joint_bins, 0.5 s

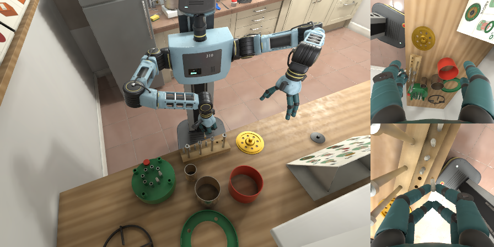R joints 94 25 -102 112 -88 75 51, 369 -13 829, -3 7 -100, -81 -59 -1, 4, tips 18 -8 131, 19 12 131, -19 6 130, -19 -5 130. L joints 132 63 -110 103 -63 92 67, 453 261 1050, 9 -18 -98, 89 45 0, 112, tips 19 66 131, 19 -66 131, -19 -66 131, -19 66 131. Torso joints 606. Base. Camera 967 -118 1650, -63 -1 -78, 10 99 -9

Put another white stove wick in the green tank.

142 199 130 141 139 140 129 0 128 128 128 128 128 128 128 128 128 128 128 128 128 128 128 128 128 128 128 255 128 128 128 128 128 128 128 128 128 128 128 128 128 128 128 128
